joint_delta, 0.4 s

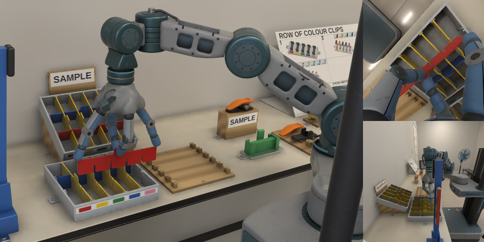R joints 40 -94 52 39 -41 87 95, 440 331 124, -1 3 -100, 100 0 -1, 0, tips 0 -9 156, 98 0 156, 0 8 156, -98 0 156. Torso joints 511. Camera -513 776 636, 78 -50 -39, -52 -85 5

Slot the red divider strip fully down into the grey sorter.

R452531544446529499489501t500509494i500500500m500485490r500500500
